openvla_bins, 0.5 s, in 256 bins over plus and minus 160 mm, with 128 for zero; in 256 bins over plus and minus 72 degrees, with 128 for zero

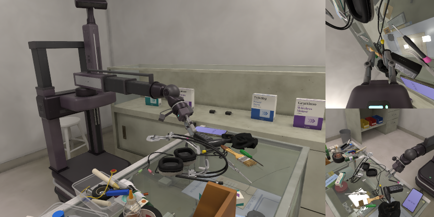R 119 92 876, 41 82 -39, -17 49 85, 21. Camera 396, -3 -96 -26

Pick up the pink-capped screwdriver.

116 130 143 106 65 197 76
